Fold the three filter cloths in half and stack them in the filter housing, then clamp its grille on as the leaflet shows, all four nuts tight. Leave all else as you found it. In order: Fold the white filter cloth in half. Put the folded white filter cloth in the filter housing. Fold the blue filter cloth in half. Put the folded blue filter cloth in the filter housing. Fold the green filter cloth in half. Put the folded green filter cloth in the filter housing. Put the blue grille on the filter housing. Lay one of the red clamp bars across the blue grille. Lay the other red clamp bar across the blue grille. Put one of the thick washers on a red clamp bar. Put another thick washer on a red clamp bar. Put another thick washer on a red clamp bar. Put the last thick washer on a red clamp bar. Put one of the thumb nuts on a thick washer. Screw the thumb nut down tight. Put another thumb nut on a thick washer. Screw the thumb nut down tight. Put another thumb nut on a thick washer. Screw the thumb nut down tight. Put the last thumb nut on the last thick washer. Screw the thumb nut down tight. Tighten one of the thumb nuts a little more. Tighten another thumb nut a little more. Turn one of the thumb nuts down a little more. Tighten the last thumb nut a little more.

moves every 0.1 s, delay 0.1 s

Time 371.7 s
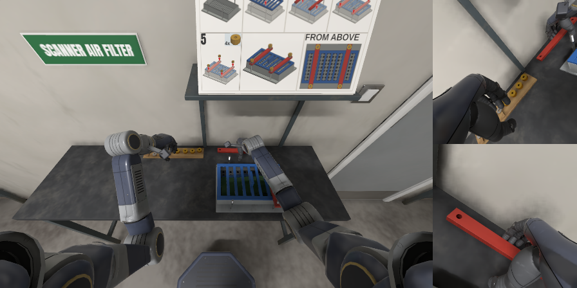C549 R529672382495600503501497600066t515505625i521587625m504587625r487592622l472590609e563628282 L450633348503600506466507406026t515473624i521433625m504432625r488432622l473430609e448636267 E500549

Rt500504500i500502500m500495500l500496500
Rt500504500i500502500m500499500l500496500
Rt500504500m500501500l500495500
Rt500504500l500495500
Rt500504500l500495500
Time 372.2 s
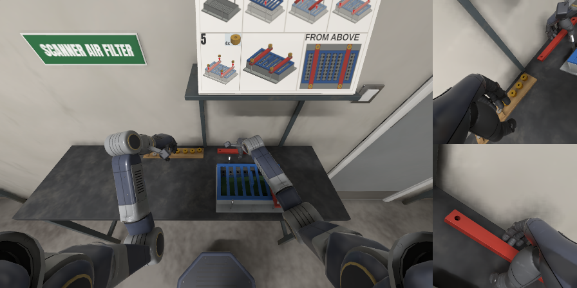C549 R529672382495600503501497600058t515512625i521587625m504583625r487592622l473579609e563628282 L450633348503600506466507406026t515473624i521433625m504432625r488432622l473430609e448636267 E500549

Rt500504500l500495500
Rt500504500l500495500
Rt500503500l500495500
Rt500503500l500495500
Rt500503500l500495500
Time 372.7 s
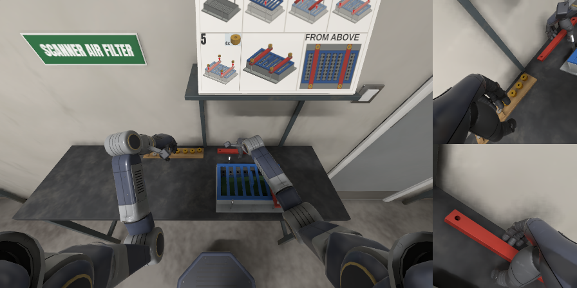C549 R529672382495600503501497600053t515517625i521587625m504584625r487592622l473571609e563628282 L450633348503600506466507406026t515473624i521433625m504432625r488432622l473430609e448636267 E500549

Rt500503500l500495500
Rt500503500l500495500
Rt500503500l500495500
Rt500503500l500495500
Rt500504500l500495500
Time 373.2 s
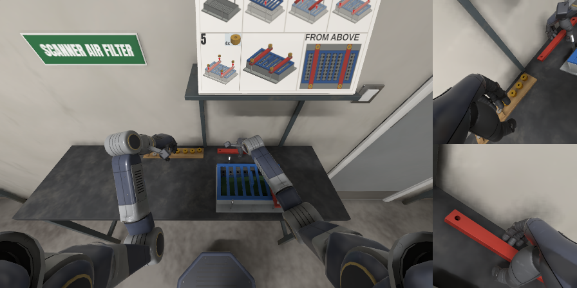C549 R529672382495600503501497600049t515521625i521587625m504584625r487592621l472563609e563628282 L450633348503600506466507406026t515473624i521433625m504432625r488432622l473430609e448636267 E500549

Rl500495500
Rt500504500l500495500
Rt499504500l500495500
Rt499504500l500496500
Rt500504500
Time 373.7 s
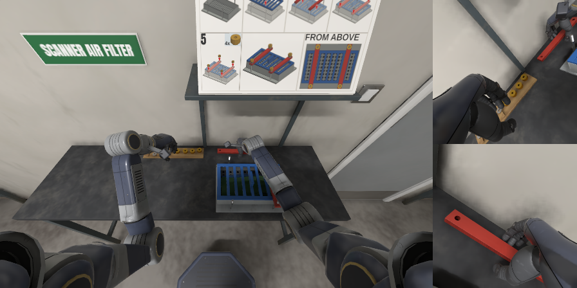C549 R529672382495600503501497600043t515526625i521587625m504584625r487592622l472555609e563628282 L450633348503600506466507406026t515473624i521433625m504432625r488432622l473430609e448636267 E500549

Rt500504500
Rt500504500
Rt500503500
Rt500504500
Rt500504500
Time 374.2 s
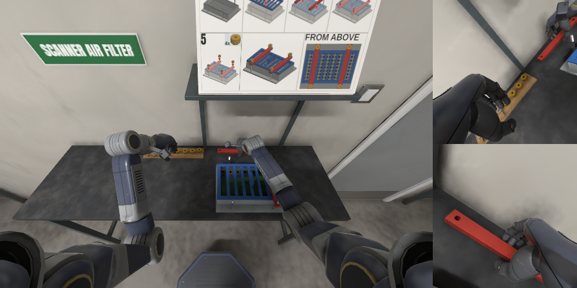C549 R529672382495600503501497600037t515533625i521587625m504584625r487592622l472553609e563628282 L450633348503600506466507406026t515473624i521433625m504432625r488432622l473430609e448636267 E500549

Rt500504500
Rt500504500
Rt500504500
Rt500504500
Rt500504500
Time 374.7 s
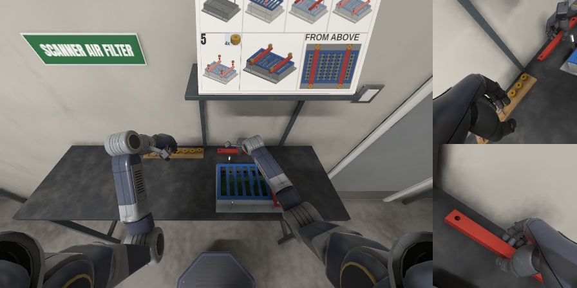C549 R529672382495600503501497600032t515538625i521587625m504584625r487592622l472553609e563628282 L450633348503600506466507406026t515473624i521433625m504432625r488432622l473430609e448636267 E500549

Rt500502499i500498500m500498500l499512501
Rt500506497i500495500m500496499r500499500l500527500
Rt500502500m500495500r500495500l501500500
Rt500499501i500495500m500499500l502490499
Rt500495501i500495500r500495500l502491499
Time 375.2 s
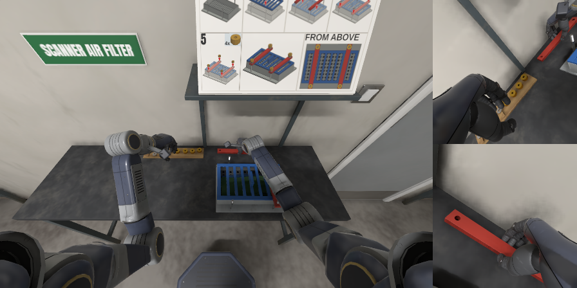C549 R529672382495600503501497600024t515543624i521583625m504582625r488589621l471564611e563628282 L450633348503600506466507406026t515473624i521433625m504432625r488432622l473430609e448636267 E500549

Ri500499500m500501500r500495500l501493499
Rt500506498i500498500m500498500r500489500l500518500
Rt501514496i500495500m500496500r500491500l500520500
Rt501517494i500493499m500495499
Ri500493499r500498500
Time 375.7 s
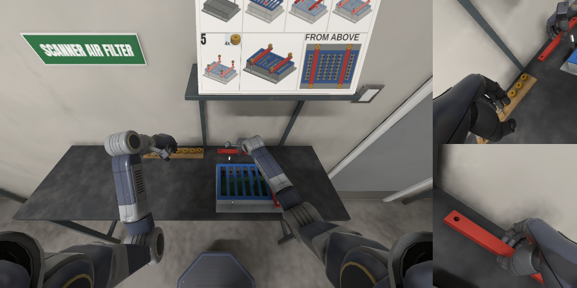C549 R529672382495600503501497600022t515543624i521580626m504580625r487579622l472575610e563628283 L450633348503600506466507406026t515473624i521433625m504432625r488432622l473430609e448636267 E500549

Rt501515494i500492499m500495499l500501499
hold
hold
Rm500496499r500497499
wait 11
R500496499
R500492499
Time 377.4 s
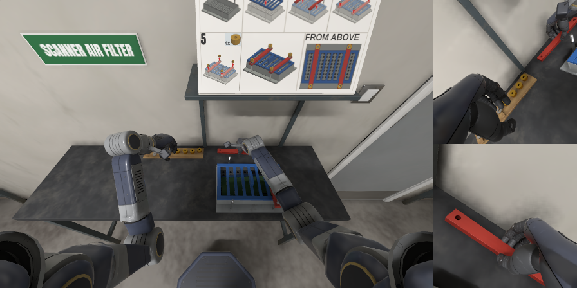C549 R529672382495600503501497600021t515544624i521580625m504580625r487579621l472577609e563628282 L450633348503600506466507406026t515473624i521433625m504432625r488432622l473430609e448636267 E500549

R500490499
R500489499
R500483497
R500477496
R500474496
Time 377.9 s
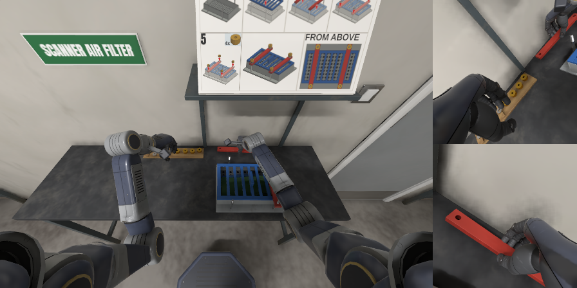C549 R529667382495600503501497600021t516544624i521580625m504580625r487579621l472577609e564628283 L450633348503600506466507406026t515473624i521433625m504432625r488432622l473430609e448636267 E500549

R501474496
R501475495
R500475495
R499474496
R499474496
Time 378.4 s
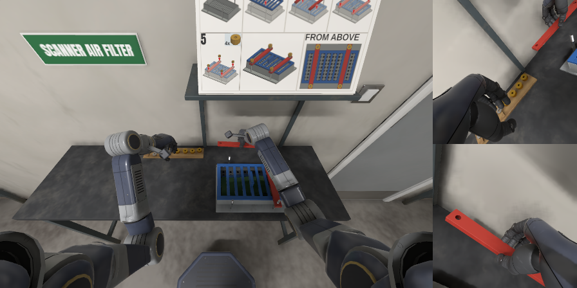C549 R529653380495600503501497600021t516544624i521580625m504580625r487579621l472577609e564627285 L450633348503600506466507406026t515473624i521433625m504432625r488432622l473430609e448636267 E500549

R500475495
R500476496e505493509
R500485497
R500494498
Rt499514494r501498500
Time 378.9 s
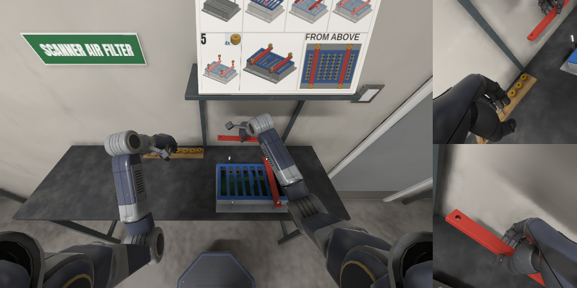C549 R529641379495600503501497600021t516544624i521580625m504580625r487579621l472577609e566624288 L450633348503600506466507406026t515473624i521433625m504432625r488432622l473430609e448636267 E500549

hold
R500500498500499500500
R499500493500494500500
R497500488500488500500
R497499486500486500500
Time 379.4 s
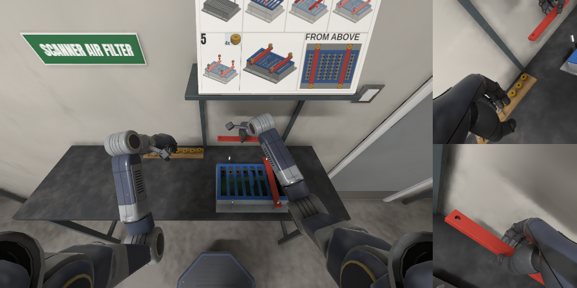C549 R529641377494600502497497600021t515544624i521580625m504580625r488579621l472577609e566624287 L450633348503600506466507406026t515473624i521433625m504432625r488432622l473430609e448636267 E500549

R496500485500486500500
R496500485500486500500
R496500486500486500500
R497500486500486500500
R497500486500485500500
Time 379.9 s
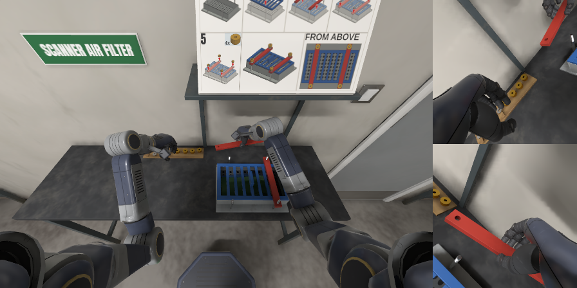C549 R527642370494600501468497595021t515544624i521580625m504580625r488579621l472577609e569627282 L450633348503600506466507406026t515473624i521433625m504432625r488432622l473430609e448636267 E500549

R497500486500485500500
R496500485500486501500
R496500485500486501500
R496500486500486500500
R497500486500486500500
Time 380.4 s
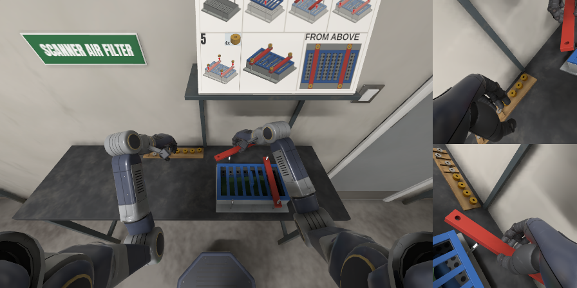C549 R525642362494600500444497583021t515544624i521580625m504580625r488579621l472577609e571628279 L450633348503600506466507406026t515473624i521433625m504432625r488432622l473430609e448636267 E500549

R497500485500486500500
R496500485500486500500
R496500486499485500500
R497499486499486500500
R497499486500486500500
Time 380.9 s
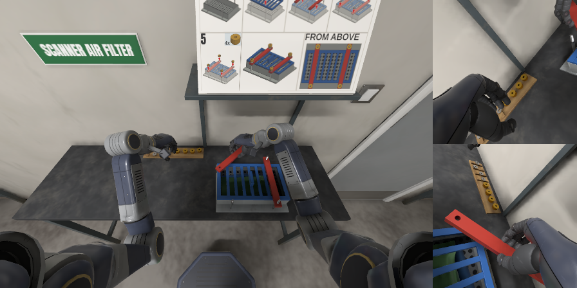C549 R523643355495600497423498564021t515544624i521580625m504580625r488579621l472577609e572629278 L450633348503600506466507406026t515473624i521433625m504432625r488432622l473430609e448636267 E500549

R496500485500486500500
R496500485500486500500t501514494r500498500
R496500486500486500500e505497502
R496500486500485500500
R497500486499486500500
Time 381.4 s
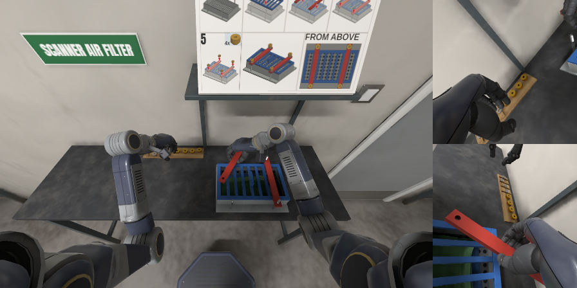C549 R521643348496600497410498544021t515544624i521580625m504580625r488580621l472577609e573628278 L450633348503600506466507406026t515473624i521433625m504432625r488432622l473430609e448636267 E500549

R496500486499486501500
R496500485500486501500
R496500485500486500500
R496500485500486500500
R496500486500485500500
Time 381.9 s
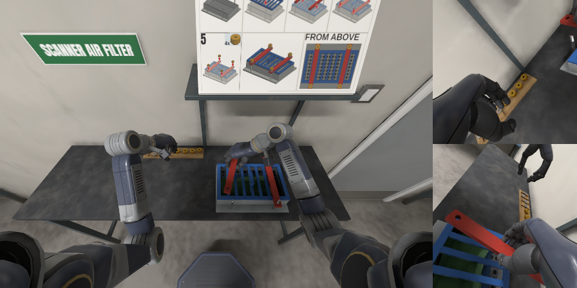C549 R519644340497600495401497516021t515544624i521580625m504580625r488580621l472577609e574627279 L450633348503600506466507406026t515473624i521433625m504432625r488432622l473430609e448636267 E500549

R496500486500485500500
R497500487500487500500
R498499491500492500500
hold
R500499499
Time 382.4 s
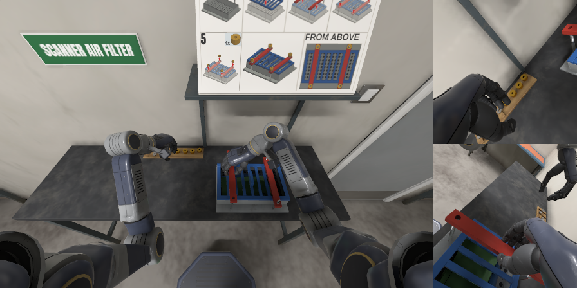C549 R518644334498600495400497494021t515544624i521580625m504580625r488580621l472577609e574627280 L450633348503600506466507406026t515473624i521433625m504432625r488432622l473430609e448636267 E500549

hold
hold
R500501499
R500502499
R500503499
R500503499500501500500
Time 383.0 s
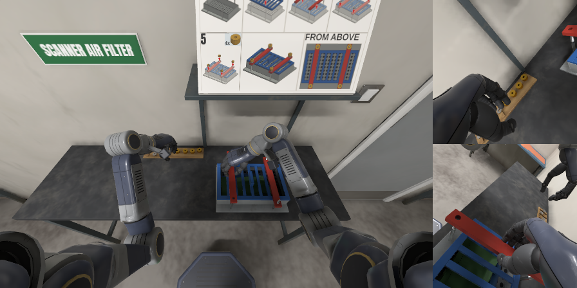C549 R518645334498600495400497494021t515544624i521580625m504580625r488580621l472577609e574627280 L450633348503600506466507406026t515473624i521433625m504432625r488432622l473430609e448636267 E500549

R500503499
R500502499
hold
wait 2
R500499498
R500500498
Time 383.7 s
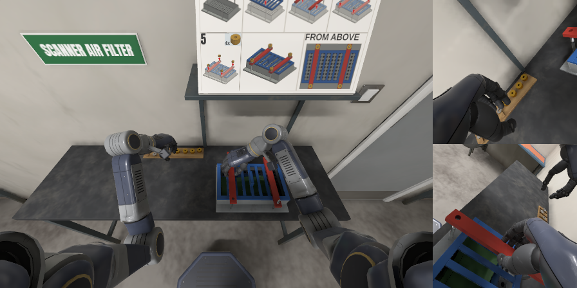C549 R518646334498600495400497495021t515544624i521580625m504580625r488580621l472577609e574627279 L450633348503600506466507406026t515473624i521433625m504432625r488432622l473430609e448636267 E500549

hold
R500501499
R500501499
R500502499
R500502499
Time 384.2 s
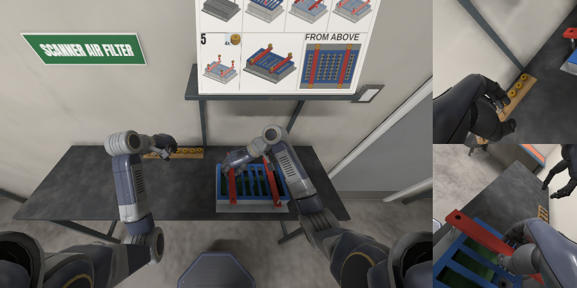C549 R518647334498600494400497495021t515544624i521580625m504580625r488580621l472577609e574628279 L450633348503600506466507406026t515473624i521433625m504432625r488432622l473430609e448636267 E500549

R500501499
R500501499
R500501499
R500501499
R500501499
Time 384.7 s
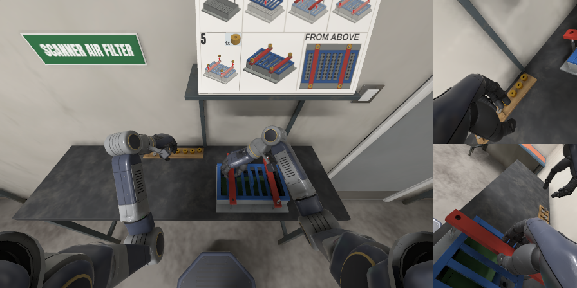C549 R518648334498600495400497495021t515544624i521580625m504580625r488580621l472577609e573628278 L450633348503600506466507406026t515473624i521433625m504432625r488432622l473430609e448636267 E500549

R500501499
hold
hold
hold
R500501498
R500503498
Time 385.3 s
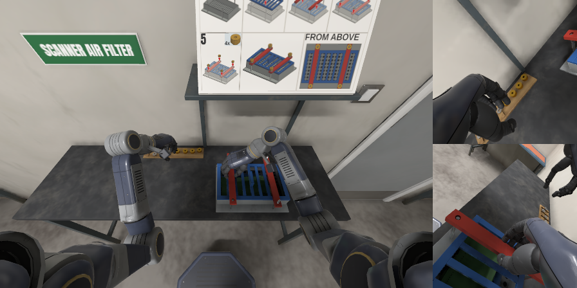C549 R518649334498600495400497495021t515544624i521580625m504580625r488580621l472577609e573628278 L450633348503600506466507406026t515473624i521433625m504432625r488432622l473430609e448636267 E500549

R500504499
R500504499
R500505499
R500505499
R500504499
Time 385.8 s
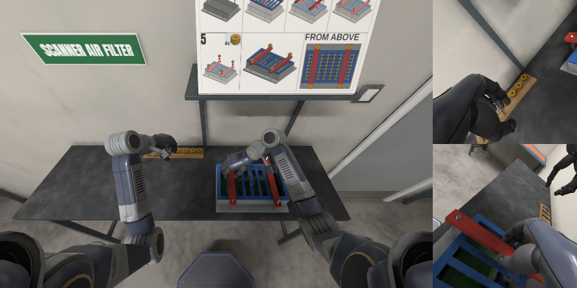C549 R518651334498600495400497495021t515544624i521580625m504580625r488580621l472577609e573629277 L450633348503600506466507406026t515473624i521433625m504432625r488432622l473430609e448636267 E500549

R500504499
R500504499t500513495m501496500r499497500
R499504499
R499505499
R500505498
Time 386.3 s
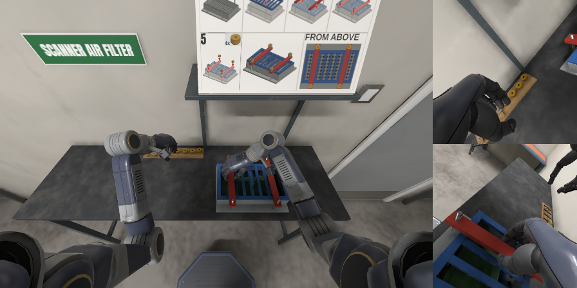C549 R518654334498600495400498495021t515543624i521580625m504580625r487579622l472577609e573630276 L450633349503600506466507406026t515473624i521433625m504432625r488432622l473430609e448636267 E500549

R500503498
R500501499
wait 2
Lt500501501i500498501m500501500
Lt500509502i499489503m500508496r500505497l500501500
Lt500523502i497476502m501521477r501519485l503514495
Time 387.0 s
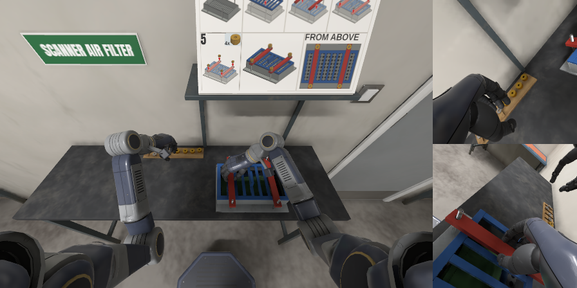C549 R518656334498600495400497495021t515543624i521580625m505580626r487579622l472577609e572630275 L450633349503600506466507406027t515474625i521431626m504433625r488432622l473430609e448636267 E500549

Lt500531499i495471499m501522461r502529464l506528480
Lt500529496i495475495m503512459r502520455l506527462
Lm502503476r501507464l502515460
Lt500508498m500502492r501500485l501502474
Lm500500496r500498495l500499489
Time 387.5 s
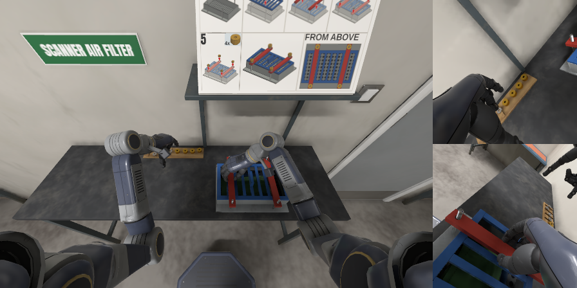C549 R518656334498600495400497495021t515543624i521580625m505580626r487579622l472577609e572630275 L450633349503600506466507406068t515510623i515397624m507456578r490461573l478462571e448636267 E500549

Li500499500r500499497l500500496
Rt500512495i499492499r501497499 Lt500495501i500503501
Rt500505499i500497500m500498500r500499500 L499502501500497500500t500488501i500517502
Rt500499500i500501500m500501500r500501500 L497504505500494500500t500487501i500518502
Rt500498500i500502500m500502500r500502500l500502500 L497506507500492500500t500487500i500514500
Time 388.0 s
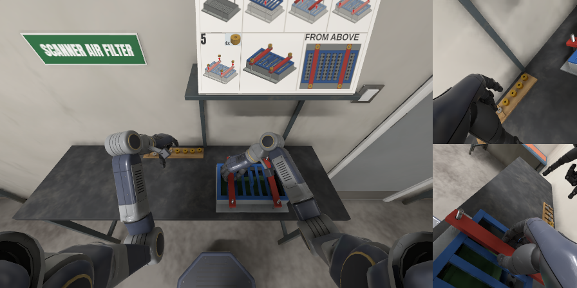C549 R518656334498600495400497495022t515543624i521580625m505580626r487579622l472577609e572630275 L449633349502600506468507406063t515507624i515401625m507456574r490460567l478461560e448636267 E500549

Rt500497500i500503500m500503500r500503500l500504500 L497506507500492500500t500487500i500512500
Rt500497500i500504500m500504500r500504500l500505500 L497507507500492500500t500487500i500512500
Rt500484500i500509500m500509500r500509500l500509500 L496506506500491500500t500487500i500512500
Rt500465499i500516500m500516500r500515500l500514498 L496506506499491500500t500489500i500505500
Rt500460498i500512500m500512500l500510499 L496506507499491500500t500496500i500502500
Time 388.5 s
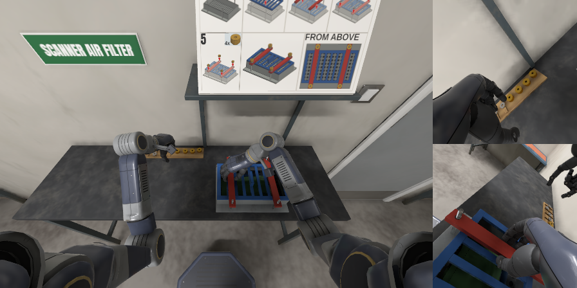C549 R518656334498600495400497495041t515532624i521589626m505588626r487588622l472587609e572630275 L447637353502600506485506401028t515484624i515426625m507456574r490460567l478461560e448636266 E500549

R500492499t500479499i500504500m500504499r501504500l500502500 L497506507500491500500t500499500i500506500m500500499r500500499
R500481499t499495500i500497500m500497499r501497500l500496501 L497506507500492500500t500498500i500503500m499500500
R500474499t499504501i500494500m499494500r500494500 L496507507500492500500t500496499i500504499
R500472499i500494500m499494500r500494500l500498501 L496506507500491500500t500499500i500499500m500500501
R500472499i500494500m500493500r500494500e507490514 L496506507500491500500t500498500i500502500
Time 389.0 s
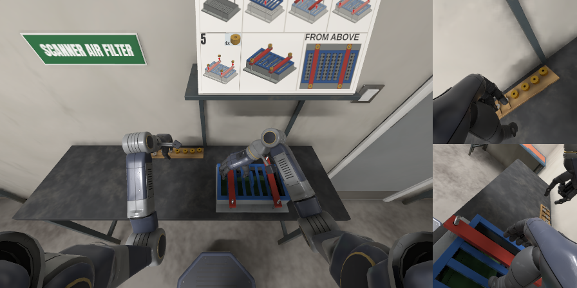C549 R518648334498600495400497495071t515506624i521593626m504592625r487592622l472590609e573628279 L445641358501600505501505400020t515478624i515430625m506456574r490460566l478461560e449636267 E500549

R500473499i500494500 L496506507500492500500t501494499i501507499m500500498r500500498l500499498
R509481499500502501500i500496500 L497506507500492500500t500499500i500499500m500500499r500500499l501500499
R519490499501504503500m500499500 L496506507500491500500m500500501r500500501l501500501
R526496500501506503500 L496506507500491500500
R527497500501507503500 L497506506500491500500m500500501l500500501
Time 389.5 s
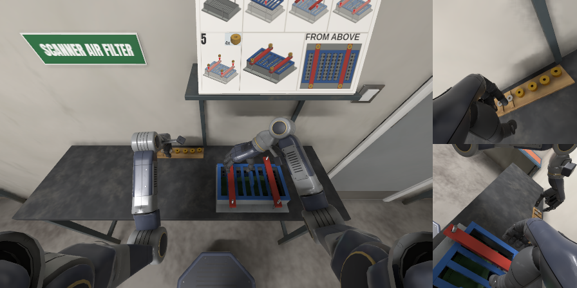C549 R521638334496600495400496498064t515507624i521586626m504587625r488587622l472589609e576626280 L443645362501600504516504401018t515476624i515430625m506457573r490460565l479461559e450635268 E500549

R527497500501507503500 L497506506500491500500
R527497500502506503500 L496506507500492500500
R527497500502506503500 L496506507500492500500
R526497499501507503500 L496506507499491500500
R526497499501507503500 L496506507499491500500
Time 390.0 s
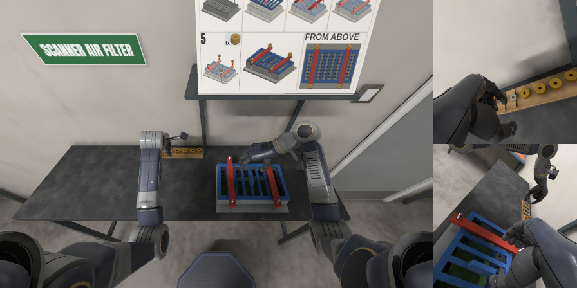C549 R536636335489599499401489510064t515507624i521586626m504587625r488587622l472589609e579629273 L441648366500600504531504405020t515477624i515429625m506457575r490460566l479461560e451635270 E500549

R526497500502506503500 L496506507500492500500
R526497500502506503500 L496506507500492500500
R527497500502507503500 L496506507500491500500
R527497499501507503500 L496506507500491500500
R526497499501506504500 L496506507500491500500
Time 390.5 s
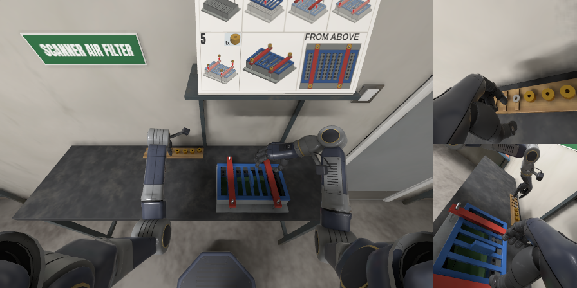C549 R552635336482598505405482524064t515507624i521586626m504587625r488587622l472589609e581630267 L439652371500600503548502412020t515477624i515429625m506457575r490460566l479461560e452633275 E500549

R526497500502506504500 L496506507500491500500
R526497500502507503500 L496506507500492500500
R526497500501507503500 L496506507500492500500
R526496500501506503500e509496496 L496506506499491500500
R526496499502506503500 L496506507500491500500
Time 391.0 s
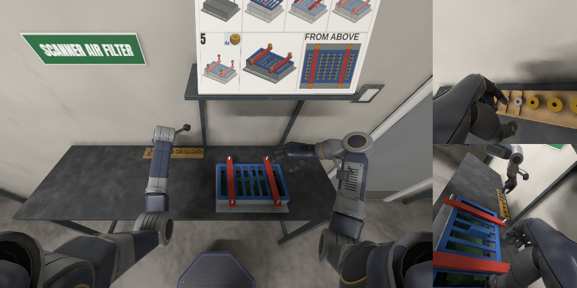C549 R566633337476597509410474535064t515507624i521586626m504587625r488587622l472589609e584629264 L437656375500600502562501421020t515477624i515429625m506457575r490460566l479461560e453630279 E500549

R526497499502507503500 L496506507500492500500
R525497500501507503500 L496506507500492500500
R525497500501507503500 L495506507500491500500
R526497499502507503500 L495507507499491500500
R526497499502506503500 L495507507499492500500
